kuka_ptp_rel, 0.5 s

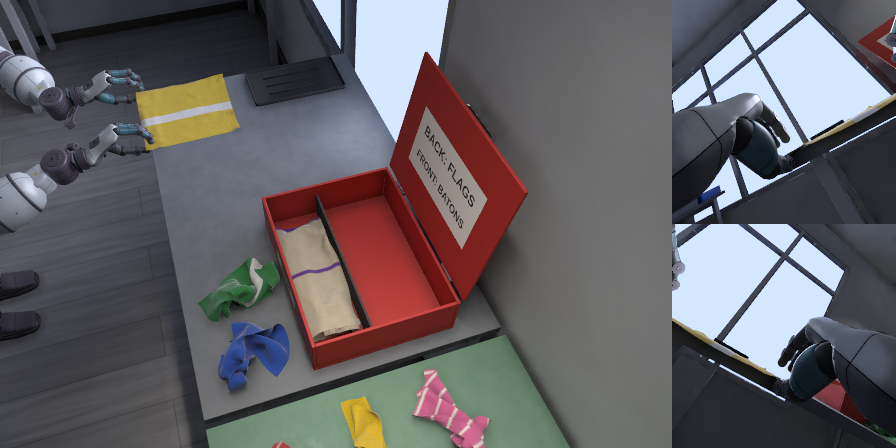R joints 23 15 -19 113 -73 -23 80, 717 -132 15, 88 0 -47, 47 1 88, 26, tips 21 35 154, 30 81 155, 6 81 155. L joints 49 42 -60 113 -65 -60 100, 720 124 16, 88 1 -47, -47 0 -88, 26, tips 21 -35 153, 30 -81 155, 6 -81 155. Torso joints 407. Base. Camera 844 -1557 1254, 20 59 -78, 95 -32 0

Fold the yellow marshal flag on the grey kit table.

R: PTP_REL {A1 1.08, A2 1.15, A3 -0.78, A4 1.36, A5 4.47, A6 -1.63, A7 -3.69}
R: GRIP(19.8)
R: SET_thumb({thumb_x 0.5, thumb_y 4.0, thumb_z -0.5})
R: SET_index({index_x 0.0, index_y -2.0, index_z 0.0})
R: SET_middle({middle_x 0.0, middle_y -2.4, middle_z 0.1})
L: PTP_REL {A1 1.03, A2 0.54, A3 0.00, A4 1.30, A5 1.79, A6 -0.30, A7 -1.38}
L: GRIP(19.4)
L: SET_thumb({thumb_x 0.0, thumb_y -4.0, thumb_z -0.5})
L: SET_index({index_x 0.0, index_y 3.4, index_z -0.5})
L: SET_middle({middle_x 0.0, middle_y 2.2, middle_z 0.0})
